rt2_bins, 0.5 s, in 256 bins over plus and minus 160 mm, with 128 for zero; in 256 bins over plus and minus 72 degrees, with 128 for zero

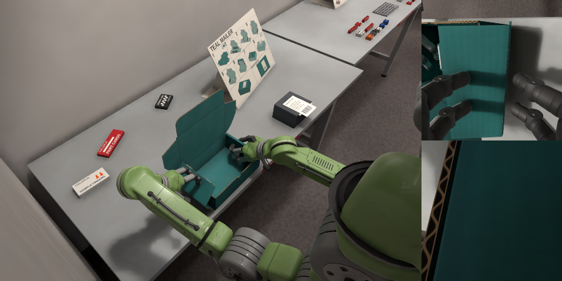R 563 -145 33, 78 -8 -63, 6 100 -6, 4, tips 19 -10 146, 18 9 142, -18 9 143, -18 -11 146. L 534 136 101, 2 -61 -79, -1 79 -61, 45, tips 18 30 147, 18 -31 147, -18 -31 147, -18 30 147. Base. Camera 103 462 893, 48 -48 -73, -73 -68 -2

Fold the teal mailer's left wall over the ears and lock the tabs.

0 128 128 128 128 128 128 255 128 128 128 128 128 128 129 129 129 128 128 128 130 100 118 131 128 128 167 128 128 128 128 129 128 128 129 127 128 128 128 128 128 128
